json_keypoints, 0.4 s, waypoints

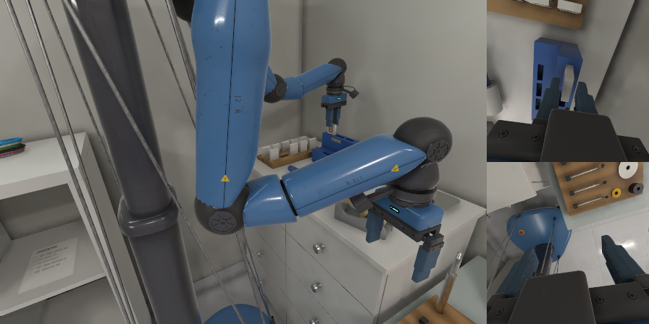R 305 -290 132, 0 0 -100, 0 -100 0, 94. L 638 334 172, 1 0 -100, 99 12 1, 25. Base. Camera -62 -545 512, 28 86 -42, 94 -34 -7
{"right": {"points": [305.0, -290.0, 252.5, 305.0, -233.0, 132.5, 305.0, -347.0, 132.5]}, "left": {"points": [637.6, 333.5, 292.5, 660.7, 336.4, 172.6, 616.1, 331.0, 172.3]}, "base": [0.0, 0.0, 0.000]}

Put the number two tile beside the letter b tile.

{"right": {"points": [304.9, -290.1, 252.5, 304.9, -233.1, 132.5, 304.9, -347.1, 132.4]}, "left": {"points": [620.7, 353.1, 314.8, 650.5, 350.1, 195.0, 592.9, 356.3, 194.6]}, "base": [0.2, 0.1, 0.000]}
